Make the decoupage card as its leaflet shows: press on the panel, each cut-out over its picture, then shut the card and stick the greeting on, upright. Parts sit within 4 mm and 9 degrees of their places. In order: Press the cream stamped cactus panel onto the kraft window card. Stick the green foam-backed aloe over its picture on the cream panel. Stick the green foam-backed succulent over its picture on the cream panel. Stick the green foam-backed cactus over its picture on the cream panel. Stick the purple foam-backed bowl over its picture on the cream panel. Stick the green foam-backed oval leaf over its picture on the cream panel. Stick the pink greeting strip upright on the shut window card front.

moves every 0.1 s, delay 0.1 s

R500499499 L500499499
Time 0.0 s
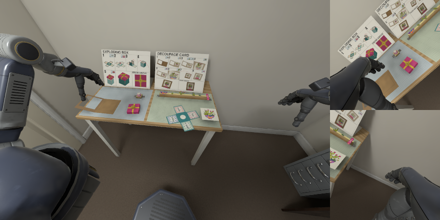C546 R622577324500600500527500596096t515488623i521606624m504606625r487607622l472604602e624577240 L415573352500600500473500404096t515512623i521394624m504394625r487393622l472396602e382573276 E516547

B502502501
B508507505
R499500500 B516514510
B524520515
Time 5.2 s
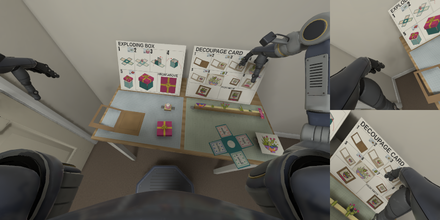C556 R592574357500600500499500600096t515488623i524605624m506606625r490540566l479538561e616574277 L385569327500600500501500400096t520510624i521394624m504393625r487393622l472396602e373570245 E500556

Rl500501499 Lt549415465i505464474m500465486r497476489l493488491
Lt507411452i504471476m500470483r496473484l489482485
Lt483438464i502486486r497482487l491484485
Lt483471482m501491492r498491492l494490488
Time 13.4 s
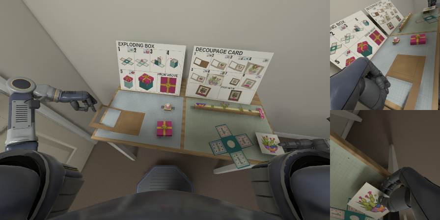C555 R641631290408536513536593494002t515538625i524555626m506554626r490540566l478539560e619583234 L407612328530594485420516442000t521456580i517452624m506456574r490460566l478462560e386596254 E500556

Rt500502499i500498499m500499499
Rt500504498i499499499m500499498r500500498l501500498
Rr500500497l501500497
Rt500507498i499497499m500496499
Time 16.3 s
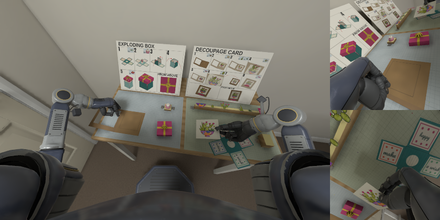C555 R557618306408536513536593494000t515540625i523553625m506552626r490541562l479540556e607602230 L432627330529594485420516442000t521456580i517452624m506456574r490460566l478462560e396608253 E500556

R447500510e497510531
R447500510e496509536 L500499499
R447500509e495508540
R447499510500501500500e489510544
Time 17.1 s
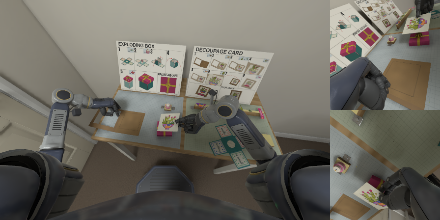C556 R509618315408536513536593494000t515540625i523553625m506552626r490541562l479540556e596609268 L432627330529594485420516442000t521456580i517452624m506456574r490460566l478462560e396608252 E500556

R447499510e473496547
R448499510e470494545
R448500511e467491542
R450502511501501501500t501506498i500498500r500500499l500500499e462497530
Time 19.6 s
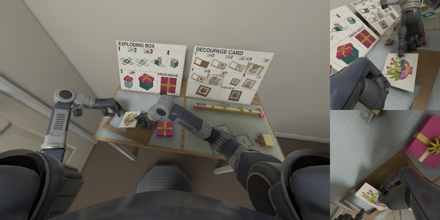C556 R462627322409536519535593492000t515540625i524553626m506552626r490541561l479540555e562615285 L435627328529594484417516446000t521456580i517452624m506456574r490460566l478462560e397608253 E500556

R517499482500509500500e497517466 L520499490500509500500
R513500486500507500500e498512474 L515500492500507500500
R508500491500504500500e498508483 L510500495500504500500
R504499496 L505499498
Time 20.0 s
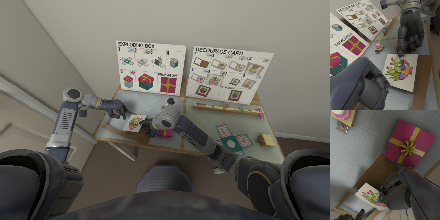C555 R469627316412536530534593487000t515540625i524553626m506552626r490541561l479540555e561622272 L443627325526594480411516457000t521456580i517452624m506456574r490460566l478462560e398609255 E500556

R502499498 L502499499
hold
hold
R503500498 L504500498
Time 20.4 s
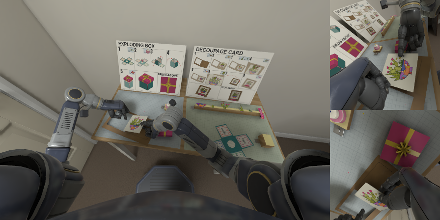C556 R470627315412536531534593487000t515540625i524553626m506552626r490541561l479540555e561623269 L444627324526594480411516458000t521456580i517452624m506456574r490460566l478462560e398609255 E500556

R507499496501501500500e497504487 L508500497
R512499494e496507478 L513499495
R515500493e498506477 L516499493
R514500495e499504482 L513499494
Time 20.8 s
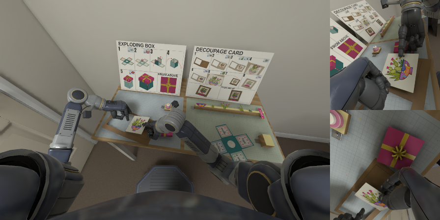C556 R475627313412536532534593487000t515540625i524553626m506552626r490541561l479540555e560626261 L449627323526594480411516458000t521456580i517452624m506456574r490460566l478462560e400610254 E500556

R510499496 L509499496
L505500498
R501500499
hold
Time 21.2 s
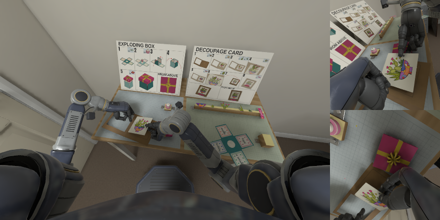C556 R477627312412536532534593487000t515540625i524553626m506552626r490541561l479540555e559626258 L451627322526594480411516458000t521456580i517452624m506456574r490460566l478462560e401611254 E500556

hold
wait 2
R501494499
R502489499 L501499499501500500500
R505487498 L501502500504499497500
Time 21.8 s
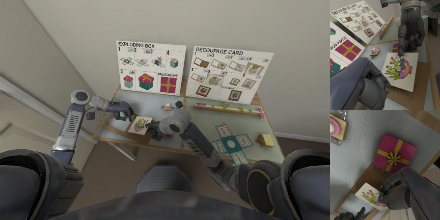C556 R477625312412536532534593487000t515540625i524553626m506552626r490541561l479540555e560626259 L451627322526594480411516458000t521456580i517452624m506456574r490460566l478462560e401611254 E500556

R509488496 L501505501507498494500
R511491495 L501507501509497490500
R510494495 L501508502511495488500
R507497497 L501509502513495488500
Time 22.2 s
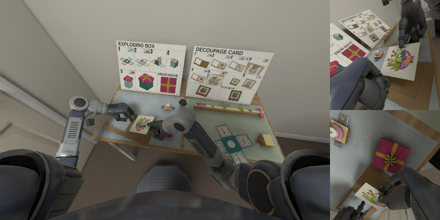C556 R481621311412536532534593487000t515540625i524553626m506552626r490541561l479540555e560626260 L452630323540591495416534457000t521456580i517452624m506456574r490460566l478462560e409618246 E500556

L501510502513495488500
L501510503511496488500
L501510502509496490500
R500499499 L501510501506498494500
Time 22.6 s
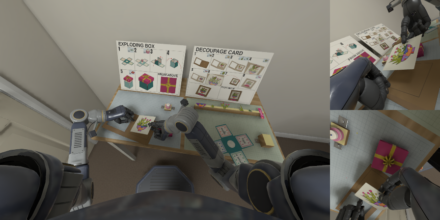C555 R482620311412536532534593487000t515540625i524553626m506552626r490541561l479540555e560626259 L452634326554583511426553459000t521456580i517452624m506456574r490460566l478462560e420623241 E500556

L501509499
L500508499
L499506499
L497504501
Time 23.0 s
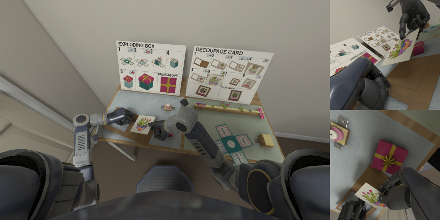C555 R482620310412536532534593487000t515540625i524553626m506552626r490541561l479540555e560626259 L452638326557581515428557460000t521456580i517452624m506456574r490460566l478462560e425625239 E500556

L492502503e487496502
L485501506i500501500e481494504
L480501508e479492507
L478501510e479491509
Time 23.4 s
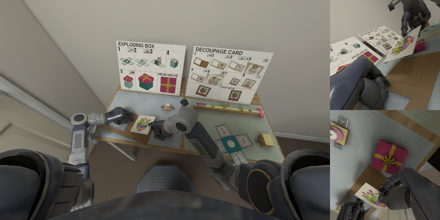C555 R482620311412536532534593487000t515540625i524553626m506552626r490541561l479540555e560626260 L447638328557581515428557460000t521456580i517450625m506456574r490460566l478462560e418622241 E500556

L477501510i500503499e480491510
L477501509e481491510
L479500509
L484500507i501503499
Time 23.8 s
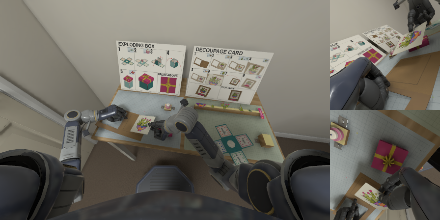C555 R482620311412536532534593487000t515540625i524553626m506552626r490541561l479540555e560626260 L437638332557581515428557460000t521456580i517451625m506456574r490460566l478462560e410618246 E500556

L489498505i501503499
L495493502
L500487499499500502500
Ri499497499 L501485497496501505500
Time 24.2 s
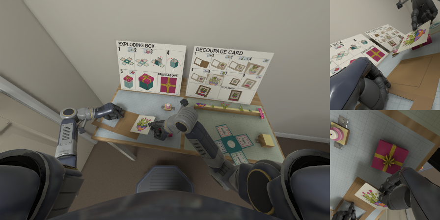C556 R482620310412536532534593487000t515540625i524553626m506552626r490541561l479540555e560626259 L434637334556581514428557460000t521456580i518454624m506456574r490460566l478462560e408617247 E500556

L501486496492503508500i499499500
L501488496489504511500
R501500499 L500489497488505513500
L500490497488505513500
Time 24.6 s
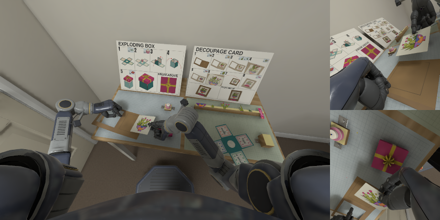C556 R482620310412536532534593487000t515540625i524553626m506552626r490541561l479540555e560626259 L434631332545589501419541457000t521456580i518455624m506456574r490460566l478462560e402613249 E500556

L500490496488505512500e479479517
L500491496490504511500e483481515
L501493497493503508500e489485513
L501496498496501504500
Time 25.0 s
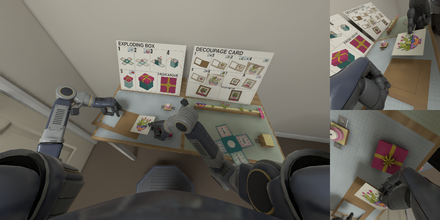C556 R482620310412536532534593487000t515540625i524553626m506552626r490541561l479540555e560626259 L433627330527594482411517458000t521456580i518455624m506456574r490460566l478462560e393603257 E500556

hold
hold
hold
R496500501 L502499498500499500500
R491502504501500499500 L504499497500498500500
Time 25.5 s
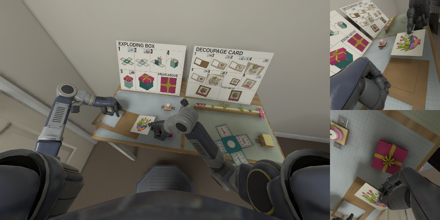C556 R481620310412536532534593487000t515540625i524553626m506552626r490541561l479540555e560626260 L433627330526594480411516458000t521456580i518455624m506456574r490460566l478462560e393603258 E500556

R483503508 L504499497500497501500
R476505510501499498500 L503499497500497500500
R472506512502499498500 L502499497
R471507512502499498500e484494520
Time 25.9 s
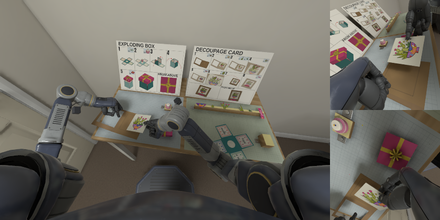C556 R472623314413538532536593489000t515540625i524553626m506552626r490541561l479540555e558623271 L434627329527594481413516454000t521456580i518455624m506456574r490460566l478462560e393604256 E500556

R475508511502499499500e482497511
R480509508e486498506
R488508505501500500500e492499503
R494505502e495499501
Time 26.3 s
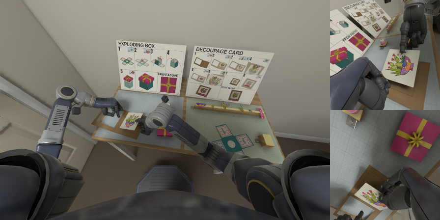C556 R462626319413539532538592491000t515540625i524553626m506552626r490541561l479540555e552621275 L434627328527594481413516454000t521456580i518455624m506456574r490460566l478462560e393604256 E500556

R498502501
R500500500500500500500
hold
hold
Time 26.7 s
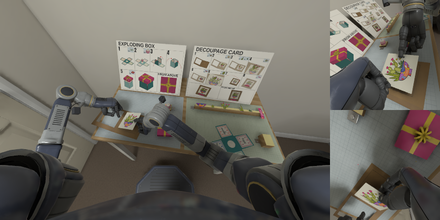C556 R460627320414539532538592492000t515540625i524553626m506552626r490541561l479540555e551621275 L434627328527594481413516454000t521456580i518455624m506456574r490460566l478462560e393604256 E500556

R501502499 L503501499
R501505499e498503493 L504504499
R501507499499500500500e497504490 L506506498
R501508499e498503492 L507508497
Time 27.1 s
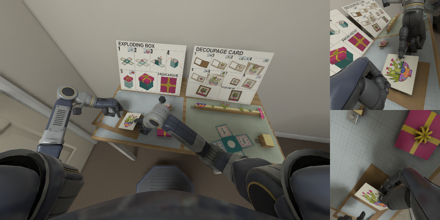C556 R460629320414539532538592491000t515540625i524553626m506552626r490541561l479540555e551622273 L435628328527594481413516454000t521456580i518455624m506456574r490460566l478462560e394605255 E500556

R502507499499500497500 L507509497
R502505499498500494500 L507508498
R501504500496500489500 L506507498
R501503500495500485500e479490519 L505507498
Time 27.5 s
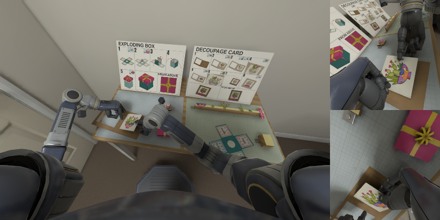C556 R461632320416546531544589489000t515540625i524553626m506552626r490541561l479540555e548621276 L438632328527594481413516454000t521456580i518455624m506456574r490460566l478462560e396607254 E500556

R500502500495500484500e472490514 L503505498
R500502498495500484500e473490511 L501503499
R500501499496500487500 L501503499
R500501499498500491500 L501503499
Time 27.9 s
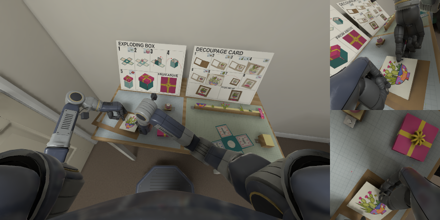C556 R461634320430566526564575483000t515540625i524553626m506552626r490541561l479540555e537616281 L439635327527594481413516454000t521456580i518455624m506456574r490460566l478462560e397608254 E500556

R501501499499500495500e492497502 L501503499
L501503499
L501503499
L501503499
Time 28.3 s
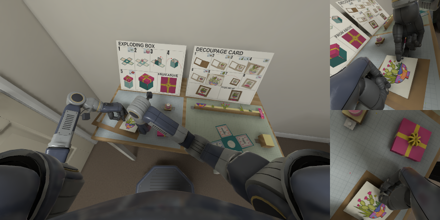C556 R461635319434571525568570481000t515540625i524554626m506553626r490541561l479540555e535616282 L439636327527594481413516454000t521456580i518455624m506456574r490460566l478462560e398608253 E500556

L501502499
L500501499
L500501499500499501500
Li500498501
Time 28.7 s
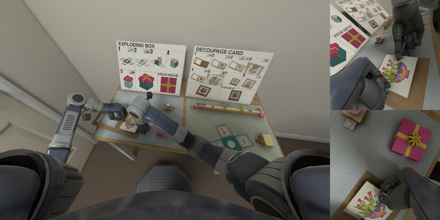C556 R461635320434571525568571481000t515540625i524554626m506553626r490541561l479540555e535616282 L439637327527594481413516454000t521456580i518455623m506456574r490460566l478462560e398609253 E500556

Li500497501
hold
Rt501510497i499493497m500496498 Li499496501
Rt502523490i497487494m499490494e494503492
Rt505536481i495480490m498483490r499501499e488506484
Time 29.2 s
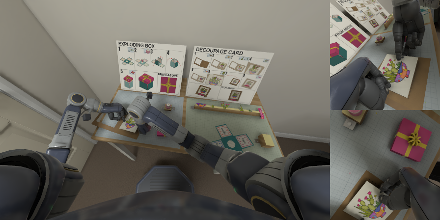C556 R461635320434571525568571481000t515540625i524554626m507553626r490541561l479540555e534616281 L439637327527595482413516453000t521456580i518455624m506456574r490460566l478462560e398609253 E500556

Rt506542474i494477488m498479487r499501498l500501498e486506481
Ri494477488r500501497e486504481 Li499496501
Re486503482 Li499495502
Rr500501498l500501498e485502483
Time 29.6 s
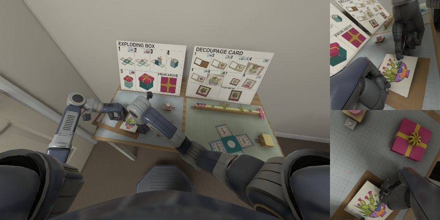C556 R461635320433570525568571482000t515542624i523553626m506552626r490542559l478541553e530618274 L439637327527595482413516453000t521456580i518454624m506456574r490460566l478462560e398609253 E500556

Rt506539476r500501498e485501483
Re485500483 Li499494502
Re485499484
R501499499e484498484
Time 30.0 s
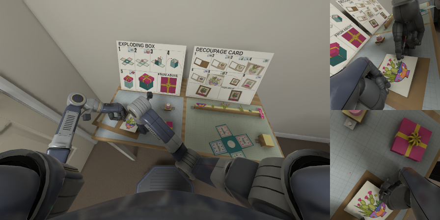C555 R461635320434570525568571482000t515543624i524553626m506552626r490543556l478542551e524619266 L439637327527595482413516453000t521456580i517453624m506456574r490460566l478462560e398609253 E500556

Re484497484
Re484496484 Li499494502
Re483495483
Re482493483
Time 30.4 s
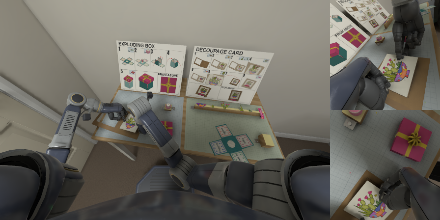C555 R461635320434570525568571482000t515543624i524553626m506552626r490543556l478542551e517618259 L439637327527595481413516453000t521456580i517453624m506456574r490460566l478462560e398609253 E500556

Re482492483
R501499500e481490483
Re481488483
Re481487483
